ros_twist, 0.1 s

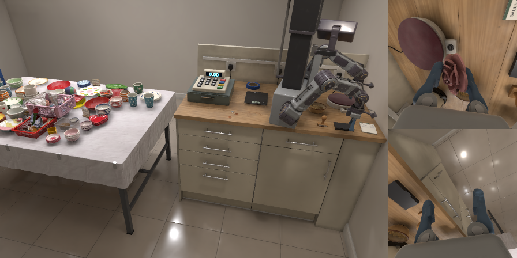R 362 -64 271, 0 0 -100, 0 -100 0, 72. L 349 329 297, -5 32 -95, -16 -94 -31, 33. Base. Camera 181 -1668 1084, -39 76 -52, 89 45 0

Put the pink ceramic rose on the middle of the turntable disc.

right_twist: {linear: {x: 0.000, y: 0.000, z: 0.000}, angular: {x: 0.00, y: 0.00, z: 0.00}}
right_gripper: {position: 0.072}
left_twist: {linear: {x: -0.044, y: 0.218, z: -0.032}, angular: {x: -0.02, y: -0.04, z: 0.26}}
left_gripper: {position: 0.000}
cmd_vel: {linear: {x: 0.000, y: 0.000}, angular: {z: 0.00}}
